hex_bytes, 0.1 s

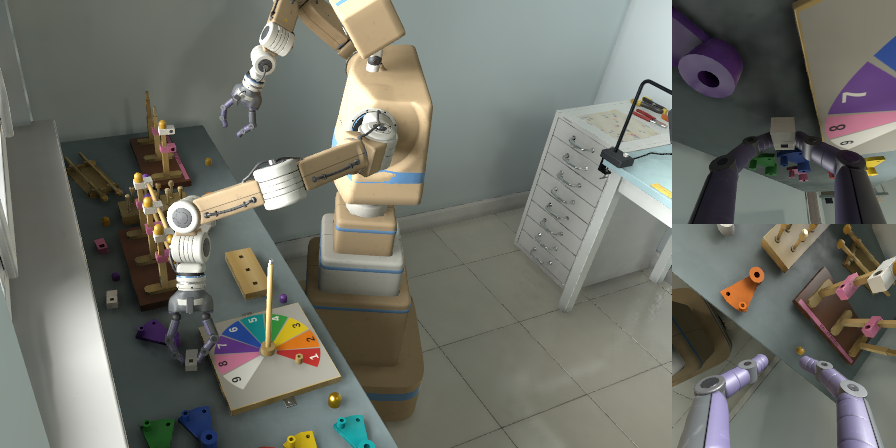R -232 870 1665, -37 93 0, -85 -34 39, 35, tips 0 -27 146, 0 25 146. L -216 1016 893, 7 83 -55, 99 0 12, 17, tips 0 17 144, 0 -16 145. Base. Camera 1051, 5 58 81, 100 -9 0

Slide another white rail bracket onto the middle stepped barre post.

800800800800800800B8680080080080080080084682570383B854863FBD800800800800800800800800800
